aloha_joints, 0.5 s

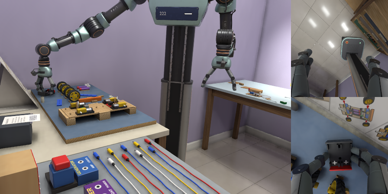R joints 12 50 39 53 -69 58, 348 -686 40, 0 0 -100, -14 -99 0, 52, tips 0 -34 146, 12 35 146, -12 35 146. L joints -28 8 137 8 -109 96, 257 252 147, 0 0 -100, 0 -100 0, 126, tips 0 75 145, 12 -74 147, -12 -74 147. Torso joints 934. Base. Camera 1413 192 379, -93 -25 -27, -27 96 4
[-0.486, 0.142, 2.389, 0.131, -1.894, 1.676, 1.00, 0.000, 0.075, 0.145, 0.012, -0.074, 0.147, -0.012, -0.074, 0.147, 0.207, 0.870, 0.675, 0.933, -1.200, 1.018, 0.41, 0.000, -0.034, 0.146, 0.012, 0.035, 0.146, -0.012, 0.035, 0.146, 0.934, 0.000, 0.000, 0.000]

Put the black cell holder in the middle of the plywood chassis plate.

[-0.484, 0.147, 2.387, 0.135, -1.894, 1.679, 1.00, 0.000, 0.075, 0.145, 0.012, -0.074, 0.147, -0.012, -0.074, 0.147, -0.047, 1.046, 1.128, 1.101, -1.311, 1.137, 0.29, 0.000, -0.030, 0.145, 0.012, 0.032, 0.146, -0.012, 0.031, 0.146, 0.934, 0.000, 0.000, 0.000]
